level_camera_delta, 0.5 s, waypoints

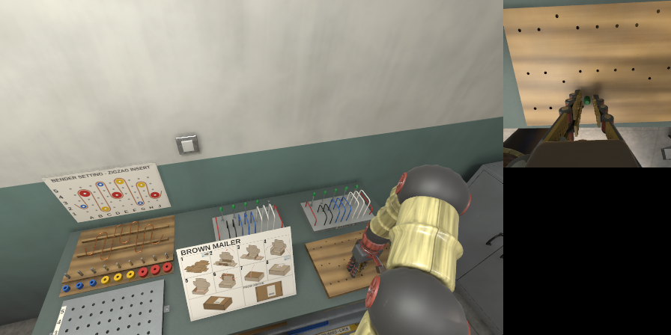R 434 992 459, 0 100 -1, 97 0 25, 23. Base. Camera 1898, 0 67 74, 100 0 0

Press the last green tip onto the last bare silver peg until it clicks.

R501500499501500500477 B500500500
